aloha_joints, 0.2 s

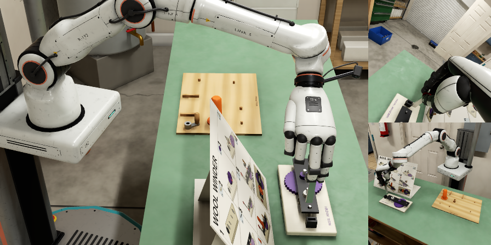R joints -3 49 55 -72 85 67, 824 -116 170, 3 -14 -99, 26 -95 14, 0, tips 21 54 176, 34 74 179, 8 76 177, -14 61 79, -31 59 72. Torso joints 542. Base. Camera 879 -1083 981, -29 76 -58, 94 34 -2
[-0.060, 0.856, 0.966, -1.255, 1.488, 1.171, 0.00, 0.021, 0.054, 0.176, 0.034, 0.074, 0.179, 0.008, 0.076, 0.177, -0.014, 0.061, 0.079, -0.031, 0.059, 0.072, 0.542, 0.000, 0.000, 0.000]

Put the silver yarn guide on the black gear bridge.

[-0.039, 0.888, 0.953, -1.252, 1.440, 1.200, 0.00, 0.023, 0.064, 0.173, 0.033, 0.069, 0.177, 0.008, 0.073, 0.176, -0.015, 0.061, 0.080, -0.030, 0.059, 0.072, 0.542, 0.000, 0.000, 0.000]
